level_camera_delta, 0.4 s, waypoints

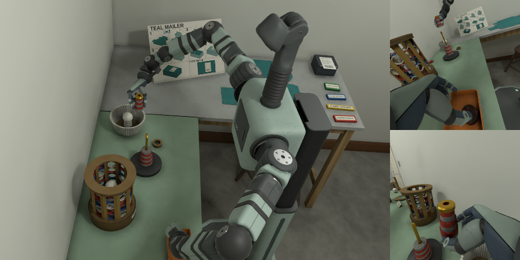R -113 1136 1256, 27 64 -71, -93 -1 -37, 20, tips 12 17 104, 12 62 105, 5 37 53, -8 36 47. L 97 1283 748, 37 89 27, 60 -1 -80, 32, tips 13 -8 105, 13 -70 106, 5 -36 62, -8 -34 55. Base. Camera 1368, 8 70 71, 99 -11 0

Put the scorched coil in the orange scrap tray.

R500500500500500500485t502513497i502486497m500500500r500500500 L499490501500500500501t500500500i500500500m500500499r500501499 B500500500
